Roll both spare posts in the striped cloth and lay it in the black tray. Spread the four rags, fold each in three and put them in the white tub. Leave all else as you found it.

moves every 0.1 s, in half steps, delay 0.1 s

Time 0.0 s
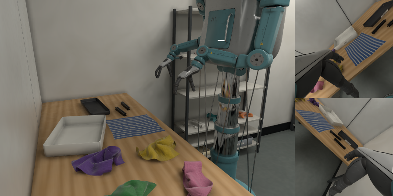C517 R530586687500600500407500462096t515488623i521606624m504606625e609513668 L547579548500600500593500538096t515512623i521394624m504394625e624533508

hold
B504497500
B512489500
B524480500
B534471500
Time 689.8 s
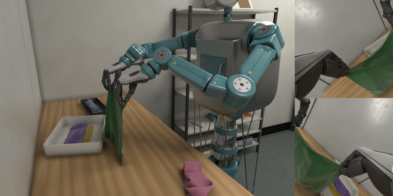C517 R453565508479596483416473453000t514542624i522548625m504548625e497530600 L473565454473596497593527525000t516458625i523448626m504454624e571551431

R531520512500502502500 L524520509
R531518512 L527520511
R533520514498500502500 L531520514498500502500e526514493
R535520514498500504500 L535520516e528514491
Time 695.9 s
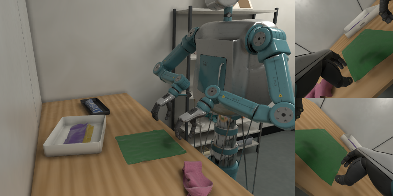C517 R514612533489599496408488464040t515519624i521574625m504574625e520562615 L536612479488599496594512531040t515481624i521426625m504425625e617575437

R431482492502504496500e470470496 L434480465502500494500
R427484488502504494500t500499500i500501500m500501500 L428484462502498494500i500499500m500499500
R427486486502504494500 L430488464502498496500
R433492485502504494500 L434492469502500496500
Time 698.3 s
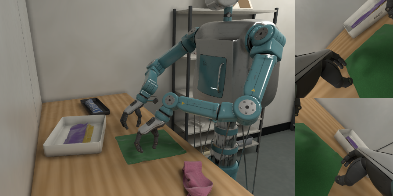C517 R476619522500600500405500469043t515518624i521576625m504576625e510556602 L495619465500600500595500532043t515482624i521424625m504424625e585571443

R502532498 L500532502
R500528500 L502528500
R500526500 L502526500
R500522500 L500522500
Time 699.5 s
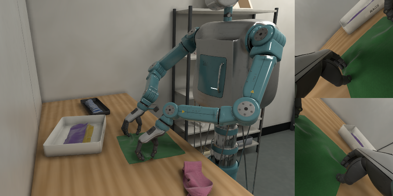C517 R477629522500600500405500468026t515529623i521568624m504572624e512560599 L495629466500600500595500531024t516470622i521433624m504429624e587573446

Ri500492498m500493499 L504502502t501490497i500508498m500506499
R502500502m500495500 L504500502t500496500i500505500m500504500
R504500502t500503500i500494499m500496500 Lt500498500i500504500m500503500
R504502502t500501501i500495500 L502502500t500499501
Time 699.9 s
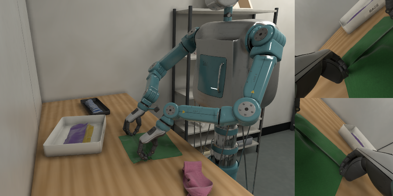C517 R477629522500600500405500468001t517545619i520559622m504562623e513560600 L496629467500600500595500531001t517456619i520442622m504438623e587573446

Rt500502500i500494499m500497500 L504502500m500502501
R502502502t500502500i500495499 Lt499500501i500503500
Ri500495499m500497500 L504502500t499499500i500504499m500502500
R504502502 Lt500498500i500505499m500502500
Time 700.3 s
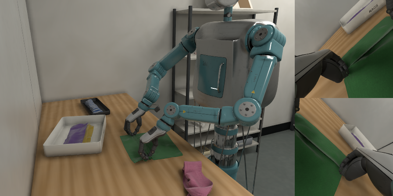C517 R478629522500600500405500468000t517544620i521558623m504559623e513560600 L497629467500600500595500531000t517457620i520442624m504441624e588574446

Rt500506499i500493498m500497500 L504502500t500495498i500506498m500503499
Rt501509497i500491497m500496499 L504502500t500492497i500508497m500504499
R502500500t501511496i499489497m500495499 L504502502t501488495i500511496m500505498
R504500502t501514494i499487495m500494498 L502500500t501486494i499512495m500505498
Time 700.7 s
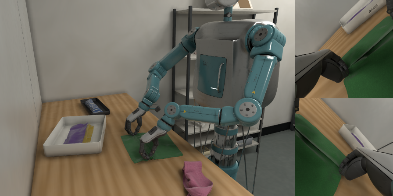C517 R478629522500600500405500469000t516544621i521557624m504557624e513560600 L497629467500600500595500531000t517457621i521443624m504442624e588574446

R504498502 L502498500i499513495m500505498
R502496502t502515493i499487495m500494498 L504496500t501485494
Rt502515493 Li500514495
R500498500t502516493 Lm501504499
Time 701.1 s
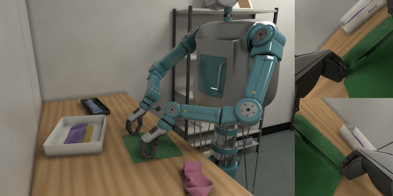C517 R479629523500600500405500468000t516544621i521556624m504555623e513560601 L498629467500600500595500531000t517457621i520442624m504444623e589574445

Ri500486494 Lt501484493i499515494m501504499
Rm501495498
Rt502517493i500485494 Li499516494m500504499
hold
Rm500495498
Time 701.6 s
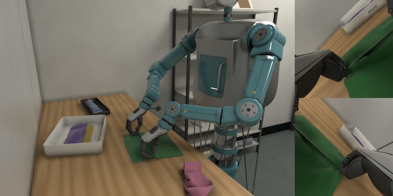C517 R479628523500600500405500468000t517545621i522555624m504553623e513560601 L498628467500600500595500531000t517456622i520442625m505446623e589574445

Lt501482492m500504498
Ri498487494m500494497 Li499516493m500504498
R500500500t502515493 L500500500
R500498500 L500496500e498496492
R500494502 L500492500i498517493e498494492
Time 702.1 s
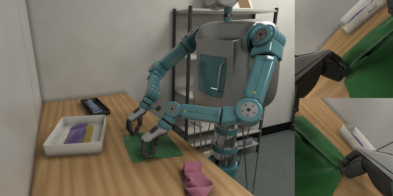C517 R479628523500600500405500468000t516548621i523553624m504553624e513560601 L498628467500600500595500531000t518457622i522443625m504449622e589574445

R500490502 L500490502m500503499
R502488500 L502488502
R502488500 L502488502t500481492
R500488500 L502488500
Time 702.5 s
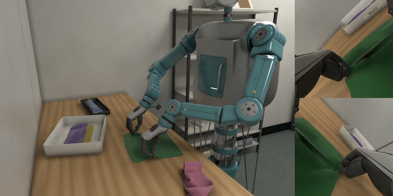C517 R480626523500600500405500468000t515548621i523553624m504553624e513559602 L498626467500600500595500531000t518457622i522443625m504450622e588573444

R500488500 L500488500
R502488500 L500488500t500481491i497518493m501503499
R502490500 L502490500
R502492500 L502492500
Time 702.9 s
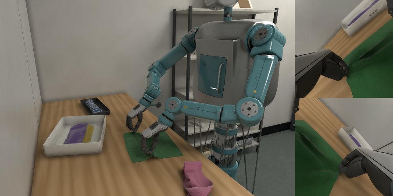C517 R480624523500600500405500468000t515548621i523553624m504553624e512558602 L499623467500600500595500531000t517456622i520442626m504450623e588573443

Li500518492
Lt501481491
hold
hold
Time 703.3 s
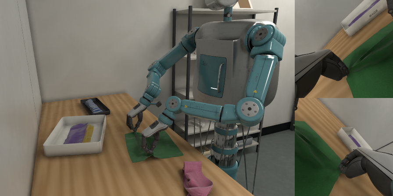C517 R480623523500600500405500468000t515548621i523553624m504553624e512558602 L499623467500600500595500531000t517456622i518444625m505450622e588573443

Lm500503499
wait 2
R498508500
R496514500
R496518500
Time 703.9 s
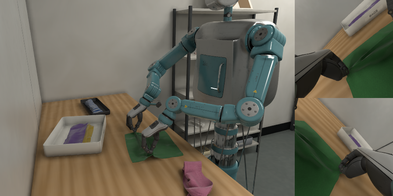C517 R480624523500600500405500468000t515548621i523553624m504553624e512558602 L499623467500600500595500531000t517456622i518444625m505450622e588573443

R498518498
R498518498
R496518500
R496512500t502509496i498490496m501496499
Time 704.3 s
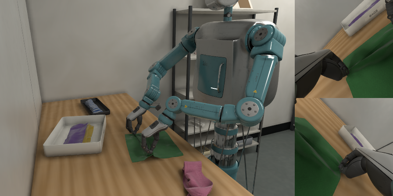C517 R479627523500600500405500468000t515548621i523553624m504553624e513560601 L499623467500600500595500531000t517456622i518444625m505450622e588573443

R496508500t500496501i499498499m500501500
Rt500487503i499505501m500506501
R498504498t499486504m500505501
R498502498t500483503i500509501m500508501
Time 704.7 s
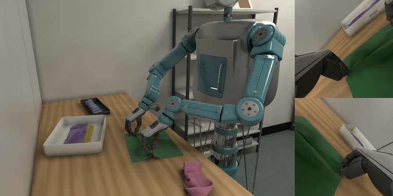C517 R478629523500600500405500469000t515542622i522556625m504557625e513560601 L499623467500600500595500531000t517456622i518444625m505450622e588573443

Ri499505501m500504501
R496502500t500486500i499507500m500507500
R496502498t500492501i499502500m500502500
Rt500489500i500507500m500507500
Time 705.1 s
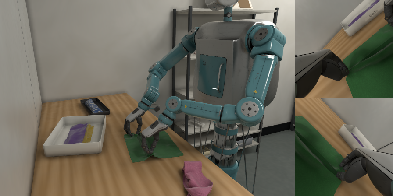C517 R478629522500600500405500468021t515527624i521563625m504563625e513560600 L499623467500600500595500531000t517456622i518444625m505450622e588573443

R498502498t500493500i500505500
R496502500t500490499i500507500m500507500
Rt500494500i500503500m500504500
R496502500t500493500i500507500m500507500
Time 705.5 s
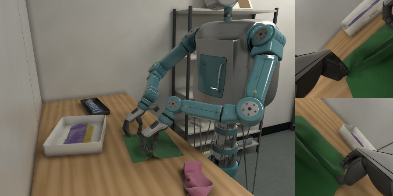C517 R477629522500600500405500468036t515518624i521569625m504569625e513560600 L499623467500600500595500531000t517456622i518444625m505450622e588573443

R496500498t500495500i500507500m500507500
R496500498t500494500i500509500m501509500
Ri500507500m501507500
R498490498t500498500i500503500m500505500
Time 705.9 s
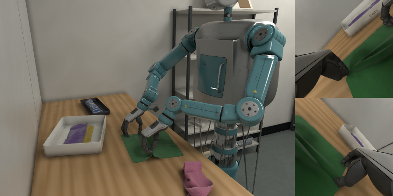C517 R476629522500600500405500469049t515513624i521577625m504577625e513560600 L499623467500600500595500531000t517456622i518444625m505450622e588573443

R500478500t500505500i500498500m500499500
R500472500t501513500i500492500m500495500e488486507
R500472500t501521497i500487498m500492499
R500472500t500501500i500500501m500501500
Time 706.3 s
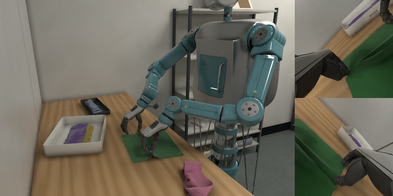C517 R476624522500600500405500468042t515519624i521574625m504576625e512558600 L499623467500600500595500531000t517456622i518444625m505450622e588573443

R500474500i500505501m500501501
R500484500i500507501
hold
hold
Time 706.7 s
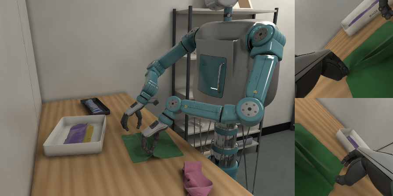C517 R476620522500600500405500468044t515518624i521576626m504576626e510557601 L499623467500600500595500531000t517456622i518444625m505450622e588573443

hold
R500500500
Rt500501500i500499500m500499500
R508500502t500505500i500497500m500498500 L500502500
R516500503500502500500t500502500m500497500 L500504500
R522502505t500503500 L500506500
R524502505t501510499i500493499m500496499 L500508500
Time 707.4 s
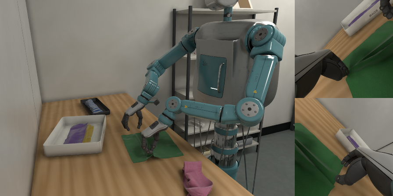C517 R478620522500600500405500469039t515520624i521574625m504574626e511557602 L499623467500600500595500531000t517456622i518444625m505450622e588573443

R524504505t500504500i500495500m500495500 L500508500
R524504505t500503500i500495500m500495500 L500508500500502500500
R522506505500502500500t499502500i500497500m500495500 L500508498
R520508505t500503500m500499500 L500508498
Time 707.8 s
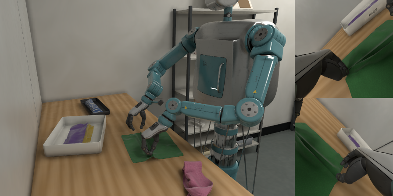C517 R483621523500600500405500469029t516525624i521569625m505569625e512558603 L499625467500600500595500531000t517456622i518444625m505450622e589573444

R516508503t501512497i500493498m500497498 L500508500
R512510503t500502500i500496500m500496500 L500508500
R508514504t500501501 L500508500
R504516502t500500501m500500501 L498508500
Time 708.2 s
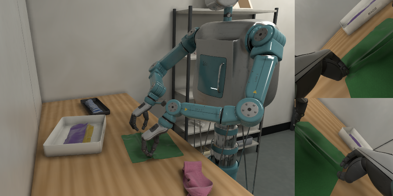C517 R486622524500600500405500470017t516533623i521563624m505566624e514560604 L499626467500600500595500530000t517456622i518444625m505450622e589573444

R502520500t499498501m500499501e502502496 L498508500500502500500
R502522500t500501500i500499500m500499500e502502496 L500506500
R502522502t500504499i500496499m500497499 L502508500
R502520500t500501500i500499500m500499499 L502508500
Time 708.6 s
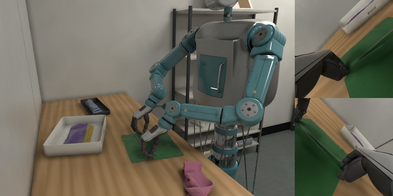C517 R487626524500600500405500470018t515530624i521563625m505564626e514561603 L498627467500600500596500530000t517456622i518444625m504450622e589573444

Ri500501500 L502508500t500487495i502514495m500501500
R498504498t500496501i500504501m500503501 L502508500t499500500i503506498m500496502
R496502498t500495501i500505501m500504501 L502508500t498510502i502497500m500491503
R494502498 L500506500i501499500m500492502
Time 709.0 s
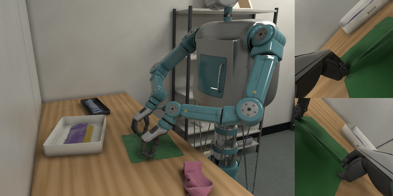C517 R487629524500600500405500470016t515532624i521562625m505563625e515562603 L498628467500600500596500530000t518456622i520443626m504449623e589573444

Rt500492500i500506500m499506500 Lt496516502i501492500m500487502
R496502500t500495500i500503500m499503500 Lt497509501i501496500m500495501
R496502500t500491500i500508500m499507500 Lt498513500i501490500m500491500
R494502500t500494500i500505500m500504500 L498502498t499508500i500496500m500495500
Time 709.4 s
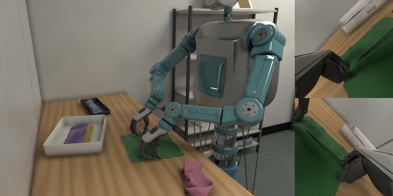C517 R486629524500600500405500470027t515526624i521568625m504568625e515562603 L498629467500600500596500530015t515468624i521439625m504438625e589573444

Rt500490500i500509500m500508500 Lt499513500i500493500m499489500
R496502498t500493500i500506500 Lt500508500i499497500m499492500
R496502498t500491500i500508500m500508500 Lt500512499i499491500m499489500
R494502498t500492500i500507500m500507500 Lt501504500m500492500
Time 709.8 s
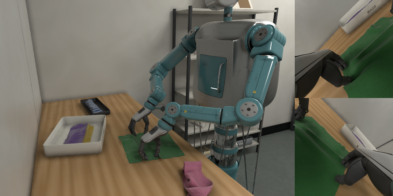C517 R486629524500600500405500470041t515519624i521574625m504575625e515561602 L498629467500600500596500530033t514479624i521433625m504430625e588573444

Rt500492500i500508500m500507500 Li500489500m500490500
R496502498t500492499i500508499m501507500 Lt501501501i500489500m501491500
R496502498m501506500 L498500500t501503501i500489500m501491500
R494502498t501493499i500506499m501507500 Lt501505500i500491500m501493500
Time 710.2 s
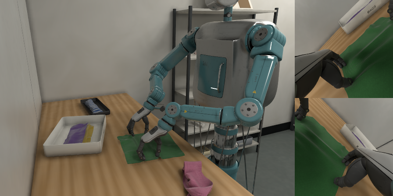C517 R485629523500600500405500470055t515512624i521582625m504581625e515561602 L498629467500600500596500530047t514483624i521422625m504419625e589573444

Rt500497500i500500501 Lt501507500i500498500
R496498500t500504501i500496501m500500501 L500500500i500503500m500503501
R494490498t500514501i500490501m499495501 L500490500t501500500i500501500m500500501
R494480498t501523499i500485499m499491500 L500478500t500492499i500503500m500501500
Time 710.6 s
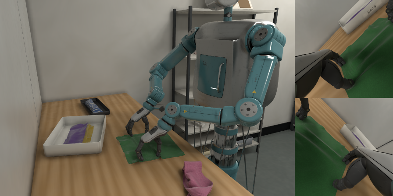C517 R484629523500600500405500470064t515507623i521585625m505587625e514561602 L498629467500600500596500530058t515488624i521416625m505414625e588573444

R494472498t502526496i500484498m500490498 L500472500t500484499i500506500m500502500
R496470498t500495500i500503500m500499500 L500472500t500485499i500507500
R496472498 L500472498t500504500i500501500
R496474498 L498474500t500504501i501500500
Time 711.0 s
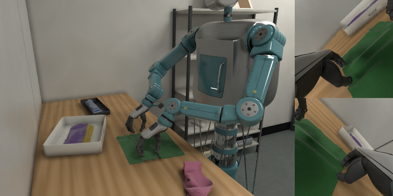C517 R483624523500600500405500470029t516530622i521570624m504577624e513560602 L498624467500600500596500530042t516476624i521422625m505417625e588573443

R498482498 L500484500t499510501i501498500m499504500
Li500499500
Lm500503500
Lt500502500
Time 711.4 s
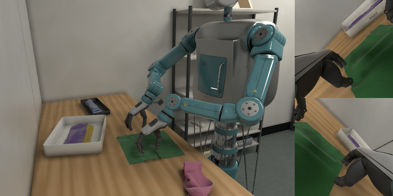C517 R482620523500600500405500470052t515514624i521580625m504580625e512558603 L498620467500600500596500530047t515482624i521421625m504419625e588572442

hold
hold
hold
R500502498
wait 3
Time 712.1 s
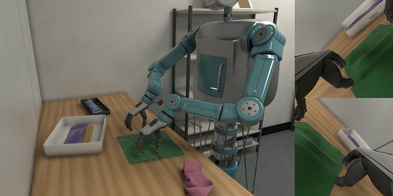C517 R482620522500600500405500470052t515513624i521580625m504581625e512559602 L498620467500600500596500530049t515485624i521421625m504421625e588572442

R494500496t500503500i500499500m500499500 L498500498t500499500i500501500m500501500
R486502495t500507500i500496500m500498500e492492492 L496502496t500498500i500502500m500503500
R482506493t500501500i500499500m500499500 L494506494500498500500t500496500m500501500
R482508493t500507500i500495500m500497500 L494510496t500498500m500502500
R484510495500498500500t500501500i500498500m500498500 L494512496t500497500i500502500
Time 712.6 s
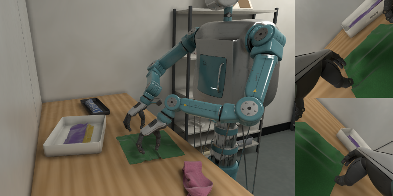C517 R480621521500600500405500470046t515518624i521578625m504579625e511558601 L497621466500600500595500530046t515484625i521422625m504423625e587572443

R486512497t500502500m500499500 L496512496500498500500t501492499i500505500m500503500
R492516496t500508499i500494499m500497499 L498516498t500500499i501500500m499500500
R498518498t500499500i500499500m500499500 L500518500t500495499i500503500m500503500
R500520500t500505500i500496500m500498500 L500520500t500503500i500500501m500501500
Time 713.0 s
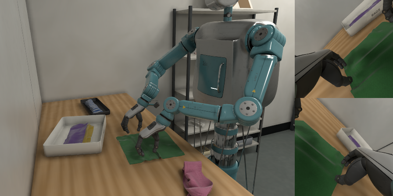C517 R477623520500600500405500469040t515521624i521575625m504577625e511558599 L496623466500600500595500531038t516478624i521426625m504425625e587572444

R500522500t500496501i500502501m500498501 L500520502i500501500
R500522500i500501500 L500520502
R500518500m500499500 L500518500
R500510500 L502512498
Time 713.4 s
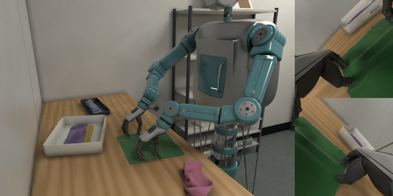C517 R477628520500600500405500469038t515521625i521574626m504575625e512560598 L496628466500600500595500531040t515480624i521426625m504426625e587573445

R500504500
hold
Rt500501500i500499500m500498500 Lt500498500i500502500m500502500
Rt500505499i500498500m500499500 Lt500495500i500503500m500501500
R502504502t501509499i500496500m500498500 Lt500489498i500507499m500503499e498496494
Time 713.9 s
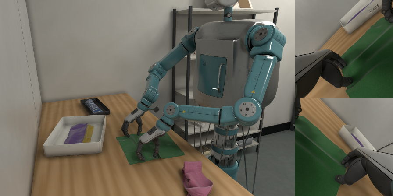C517 R477629520500600500405500469039t515520625i521574625m504573625e513560598 L496629466500600500595500531039t515480624i521427625m504426625e587573445

Ri500496500 Lt501485497i500510498m500505499
Rt500506499m500498499 Lt501489498i500508499
Rt500502500m500498500 Lt500497500i500503500m500503500
Rm500498500 Lm500502500
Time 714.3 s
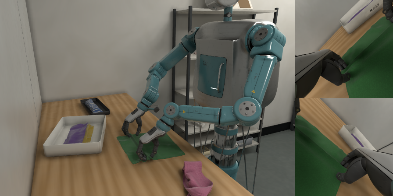C517 R477629520500600500405500469028t516528624i521570625m504572625e513560598 L496629466500600500595500531018t516467622i521436624m504431624e587573445

Lt499503502m500502501
Rt500503499i500497499m500498500 L500502502t499503501
R502504502t500504499i500496499m500497500 L502502502i500499501
Rt500509498i500493499m500496499 Lt500499500i500501500m500502500
R502502502t501511497i500493498m500496499 Lt500499500i500501500
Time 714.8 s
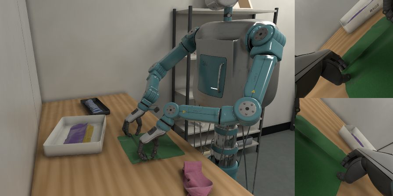C517 R477629520500600500405500469024t516530623i521568624m504569625e513560598 L497629466500600500595500531021t515470623i521435624m504433624e587573445

Ri500494499
Rt501509498i500494499m500496500 L502502500t500496499i500503500m500502500
R502500500t500504499 Lt500493498i500505499
Rt500508497i500494498m500495499 Lt501488497i499508498m500504499
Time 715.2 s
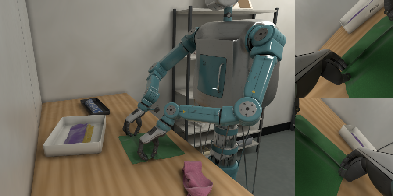C517 R477629521500600500405500469005t517542620i521559623m504564624e513560598 L497629466500600500595500531016t515467623i521437624m504435624e587573445

Rt500505499i500495499 Lt501487496i499509497m500505498
Rm500497500 L502502502t501488496i499508498m500506499
R500500500m500498500 Lt501491497i500507498
R502500500m500498500 Lt501493498m500503500
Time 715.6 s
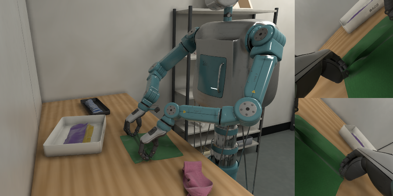C517 R478629520500600500405500469000t517544620i521558623m504560623e513560598 L497629466500600500595500531001t516458620i520443623m504441623e588573445

Rt499501500m500498500 Lt501494499i500506499
Rt499503500 Lt500493498i500507498m500503499
Rm500498500 Lt500494498i500507498
Rt501510497i499492498m500496499 L502502500t500491497i500509497m500504499
R502500502t501511495i499491497m500495498 L502500500
Rt501514494i499488496m500494498 L502500500t501486494i499512495m500506498
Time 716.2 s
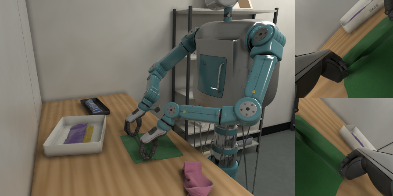C517 R478629520500600500405500469000t516544621i521558624m504559624e513560598 L497629466500600500595500531000t517458621i521443624m504442624e588573445

R502498500t502515493i499487495m500494498 L502498500t501484493i499513495m500507498
R500498500t502516493m500494498 Li499514495
R500496500i500487495m501493497 L502498500
Rt502517492i500486495 Lt501482492i498515494m501506497
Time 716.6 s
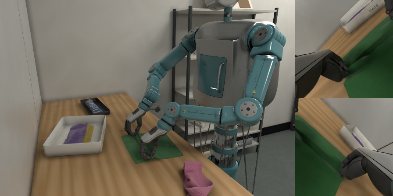C517 R478629521500600500405500469000t516543622i520557624m504558624e513560599 L498629466500600500595500531000t517458622i522443624m504444624e588573444

L500498500
Rm500493497 Lm501505498
Rt502518492 Lm500505498
hold
